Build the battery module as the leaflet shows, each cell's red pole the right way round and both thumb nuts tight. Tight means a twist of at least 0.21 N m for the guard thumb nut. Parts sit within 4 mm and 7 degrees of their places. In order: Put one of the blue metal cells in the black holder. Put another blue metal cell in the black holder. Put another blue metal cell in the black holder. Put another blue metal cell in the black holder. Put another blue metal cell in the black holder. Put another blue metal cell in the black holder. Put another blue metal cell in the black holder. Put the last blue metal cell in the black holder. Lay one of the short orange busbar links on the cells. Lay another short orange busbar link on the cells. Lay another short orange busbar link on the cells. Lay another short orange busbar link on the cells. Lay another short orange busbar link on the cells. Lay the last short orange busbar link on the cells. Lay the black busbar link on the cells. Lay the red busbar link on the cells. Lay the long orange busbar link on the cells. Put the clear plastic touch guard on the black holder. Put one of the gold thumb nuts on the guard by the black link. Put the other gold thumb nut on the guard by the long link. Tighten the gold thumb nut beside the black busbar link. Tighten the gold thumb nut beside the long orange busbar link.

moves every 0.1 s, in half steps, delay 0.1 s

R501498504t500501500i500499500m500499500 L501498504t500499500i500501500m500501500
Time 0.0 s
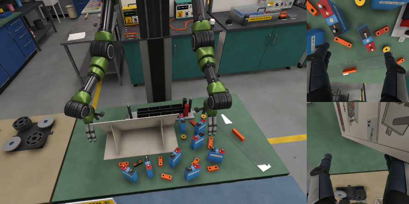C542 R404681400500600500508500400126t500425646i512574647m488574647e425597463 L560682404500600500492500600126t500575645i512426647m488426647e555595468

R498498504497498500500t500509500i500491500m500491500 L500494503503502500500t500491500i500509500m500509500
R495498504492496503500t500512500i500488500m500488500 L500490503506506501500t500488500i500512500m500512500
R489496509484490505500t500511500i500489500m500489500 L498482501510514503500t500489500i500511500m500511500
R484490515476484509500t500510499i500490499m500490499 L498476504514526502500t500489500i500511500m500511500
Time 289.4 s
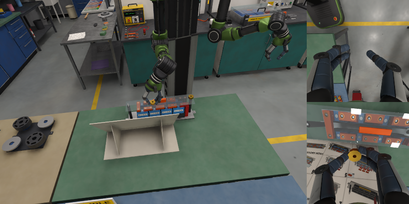C542 R482663433496600499596504527021t500471644i512509646m488510647e502622524 L678645499501600500600499500041t500530645i512472646m488471646e599622551

R352466538502500496500
R358482535502500496500
R368500532
R396522526
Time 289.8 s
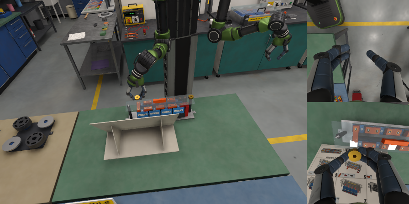C542 R460658439500600500596500527021t500471644i512509646m488510647e506622522 L678645499501600500600499500041t500530645i512472646m488471646e599622551

R425534518500500500500
R457534511t500514497m500486494
R479526506
hold
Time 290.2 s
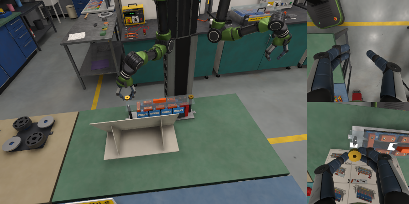C542 R449663441501600500596499527021t500471645i512509646m488510647e507622520 L678645499501600500600499500041t500530645i512472646m488471646e599622551

hold
hold
hold
hold
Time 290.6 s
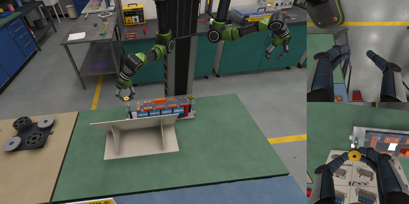C542 R448664441500600500596500527021t500471645i512509646m488510647e507622520 L678645499501600500600499500041t500530645i512472646m488471646e599622551

R500506503
R500514503
R501524504
R501530504
R500530503
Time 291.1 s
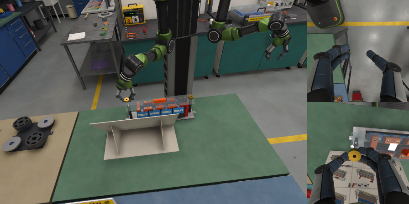C542 R448667442500600500596500527021t500471645i512509646m488510647e507622521 L678645499501600500600499500041t500530645i512472646m488471646e599622551

R500526503
hold
hold
hold
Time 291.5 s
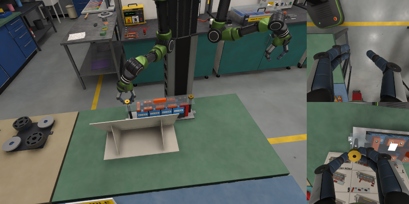C542 R448671442500600500596500527021t500471645i512509646m488510647e508622521 L678645499501600500600499500041t500530645i512472646m488471646e599622551

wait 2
R501502502
R501504502
R501508502
R501510502
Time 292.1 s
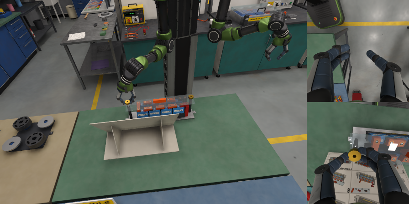C542 R449671442500600500596500527021t500471645i512509646m488510647e508622522 L678645499501600500600499500041t500530645i512472646m488471646e599622551

R500512503
R498512501
R500512503
R500512503
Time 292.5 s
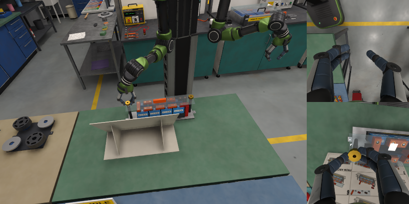C542 R449673442500600500596500527021t500471645i512509646m488510647e508622522 L678645499501600500600499500041t500530645i512472646m488471646e599622551

R500512503
R500512503
R500510503
R500498503t500515496i500491496m500486493
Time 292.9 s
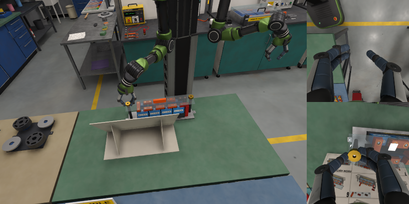C542 R449675442500600500596500527021t500471645i512509646m488509646e508622522 L678645499501600500600499500041t500530645i512472646m488471646e599622551

hold
hold
hold
hold
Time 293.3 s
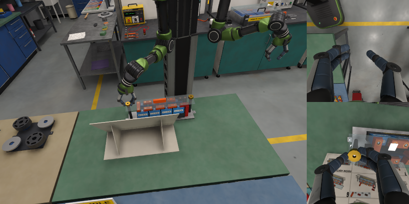C542 R449675442500600500596500527021t500471645i512509646m488509646e508622522 L678645499501600500600499500041t500530645i512472646m488471646e599622551

hold
R500500500499516498500 L485500497t500499500m500501500
R500500500499532498500 L464502490500502500500t500497500i500502500m500502500
R499500498500546500500 L431506477500504500500t500500501i500499500m500499500
R500500497500552500500 L403508467500506500500i500500501m500500501
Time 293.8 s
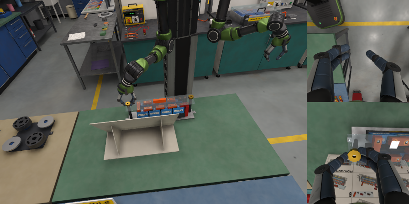C542 R449675441501600499599500515021t500471645i512509646m488509646e507622520 L674645498501600500600499499039t500528645i512473646m488472646e597622553

R500500497500556500500 L380512460500508500500t500501500i500499500
R499500498500556500500 L366512455500508500500m500501500
R499500498500556500500 L358514451498508501500
R499500498500552500500t500511497i500493498m500490496 L356514450500508503500
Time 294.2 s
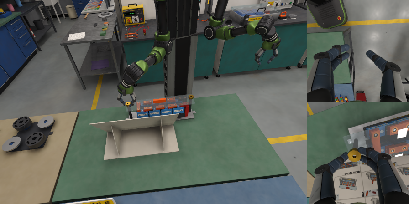C542 R449675441500600499599500486021t500471645i512509646m488509646e504622516 L655647491502600500600498495040t500529646i512472646m488472647e596620562

R499498498500540500500t500504499i500498499m500496499 L356514450500508503500
Rt500499500i500501500m500501500 L355514448500508503500
R500496500t500498500i500502500m500502500 L354516450500508503500
Rt500499500i500500499m500500499 L354516450500508503500
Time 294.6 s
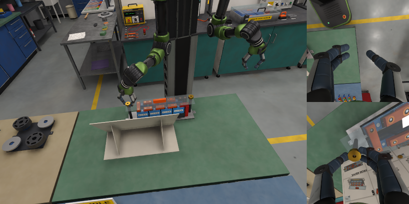C542 R449675440500600499595500470025t500469645i512510646m488511646e503623513 L633650483502600500600498491040t500529645i512472646m488473647e603620566

R498496501500496500500t500499500i500501500m500501500 L354516450497508502500
R498496501500488500500t500494500i500509500m500509500 L354516450495508504500
R498498501500474500500t500492500i500519500m500519500 L354516450490508503500
R498498504500464500500t500496500i500519500m500516500 L355516451484508505500
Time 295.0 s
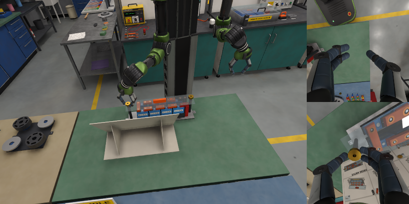C542 R448674440500600499597500474038t500464645i512518646m488519646e503623514 L611652475501600498599498487040t500529645i512472646m488473647e609621560

R498498504500454500500t500501500i500511500m500509500 L355516451479508506500
R497498505500450500500t500505500i500503500 L355516451477508510500
R497498505500446500500t500506500 L355518451479508512500
R495498504498446501500t500506500 L355518451481508512500
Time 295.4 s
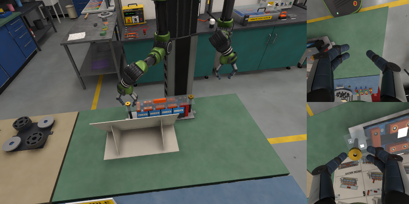C542 R448674441501600500600499499045t500466645i512529646m488528646e505622517 L590655467498599487598499483040t500529645i512472646m488473647e610622552

R497498502498446501500 L355520451486510511500
R497498502498446501500 L354520450489510511500
R497498502498446501500 L354522450496510511500
R497498502498444501500 L356524450501508507500
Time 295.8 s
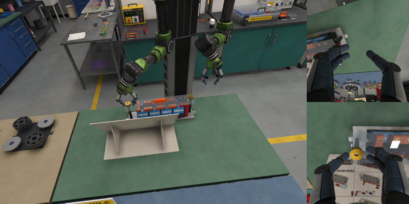C542 R447674441500600500596500527041t500470645i512529646m488528646e507622520 L567658459493598481597503478040t500529645i512472646m488473647e604623542

R495498504498444501500 L365528451508508504500
R495498504498446501500 L379532455513508497500
R495498504500448500500 L407536466519506492500
R498498504500450500500 L436534477524504489500
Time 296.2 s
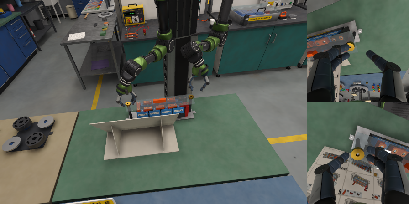C542 R447674441500600500584500554041t500470645i512529646m488528646e509622522 L548663452493599487597504474040t500529645i512472646m488473647e591620528

R498496504498458501500 L465528487526502487500
R500496503497468500500 L483518495521500488500
L496510501514500492500
hold
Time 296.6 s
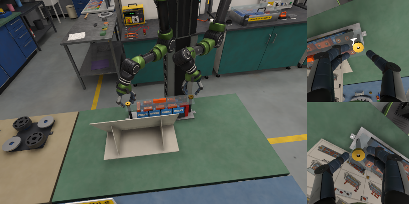C542 R446674441500600499573500569041t500470645i512529646m488528646e511621523 L544667451499600499597500474040t500529645i512472646m488473647e584617520

hold
hold
L501498502
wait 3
R502498503
R504498505
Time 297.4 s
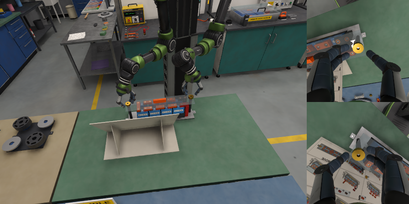C542 R446674441500600499572500570041t500470645i512529646m488528646e511621523 L544667451500600500597500474040t500529645i512472646m488473647e584617520

hold
hold
hold
Rt500499500i500501500 L501506502
R501500502501500502500t500503500i500498500m500497500 L501516502t500496499i500502500m500503499
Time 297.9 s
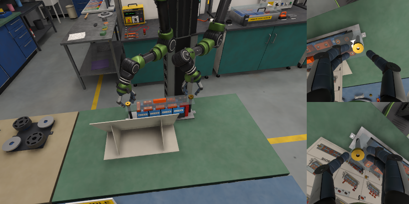C542 R447674441500600499572500570041t500470645i512529646m488528646e511621523 L544667451500600500597500474040t500529645i512472646m488473647e584617520

Rt500502500m500499500 L501526502t500499500i500501500m500501500
Rt500504500m500497500 L502534503t500497500i500502500m500502500
Ri500498500m500497500 L504532502i500503500m500502500
Rt500504500i500496500m500495500 L502526503t500496500i500504500m500504500
